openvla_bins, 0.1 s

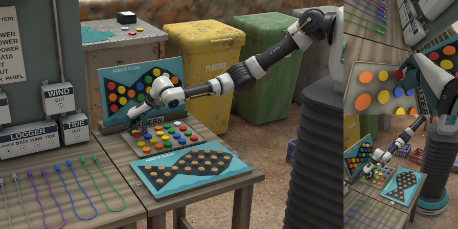R -139 75 1699, -1 90 43, -100 -3 2, 14, tips 15 27 124, 15 68 125, 6 44 72, -10 40 64, -21 39 58. Base. Camera 850, 1 -90 -44

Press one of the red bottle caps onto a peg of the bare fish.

131 131 113 128 121 125 1 128 128 128 128 128 128 128 128 127 128 128 127 128 129 127 128 128 128
